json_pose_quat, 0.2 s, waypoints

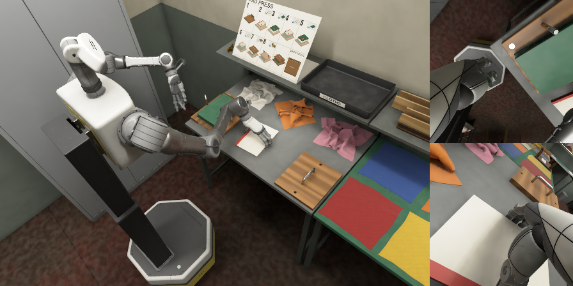R 652 -210 786, 0 1 -100, 7 -100 -1, 104, tips 6 -31 123, 25 130 123, 7 130 124, -11 129 122. L 502 146 996, -10 -95 -30, 23 -31 92, 21, tips 30 -105 101, 29 -155 105, 6 -128 133, -19 -157 105. Base. Camera -156 -923 2050, 38 53 -76, 70 -70 -14
{"right": {"position": [0.652, -0.210, 0.786], "rotation": [0.003, -0.999, -0.033, 0.000], "gripper": 0.104, "thumb": [0.006, -0.031, 0.123], "index": [0.025, 0.130, 0.123], "middle": [0.007, 0.130, 0.124], "ring": [-0.011, 0.129, 0.122]}, "left": {"position": [0.502, 0.146, 0.996], "rotation": [0.583, 0.803, 0.065, -0.108], "gripper": 0.021, "thumb": [0.030, -0.105, 0.101], "index": [0.029, -0.155, 0.105], "middle": [0.006, -0.128, 0.133], "ring": [-0.019, -0.157, 0.105]}, "base": [0.000, 0.000, 0.000]}

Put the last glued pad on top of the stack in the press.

{"right": {"position": [0.652, -0.212, 0.784], "rotation": [-0.001, -1.000, 0.002, 0.003], "thumb": [0.004, -0.022, 0.127], "index": [0.025, 0.126, 0.125], "middle": [0.007, 0.126, 0.125], "ring": [-0.012, 0.123, 0.124]}, "left": {"position": [0.503, 0.146, 0.996], "thumb": [0.031, -0.104, 0.101], "index": [0.029, -0.155, 0.104], "ring": [-0.019, -0.156, 0.105]}}
